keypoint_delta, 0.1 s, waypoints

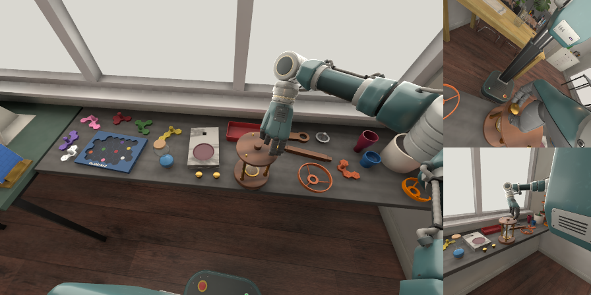R 162 462 350, 0 100 2, -28 2 -96, 21, tips 16 28 124, 24 65 125, 6 64 125, -10 42 56, -22 42 51. Base. Camera 660, 0 80 60, 100 0 0

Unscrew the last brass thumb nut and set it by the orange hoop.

R499501500519499499485499501t500497500i500504500m500504500r500500500l501500500 B500500500
